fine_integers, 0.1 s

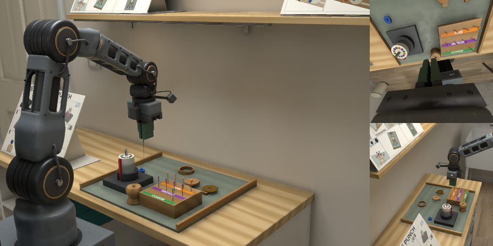R 457 24 1056, 1 -1 -100, -9 -100 1, 4. Camera -500 -845 1464, 77 58 -28, 59 -80 -3
45714,2371,105569,31281,-1468,115,379

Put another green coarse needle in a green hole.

47991,7494,105862,31335,-1476,137,0
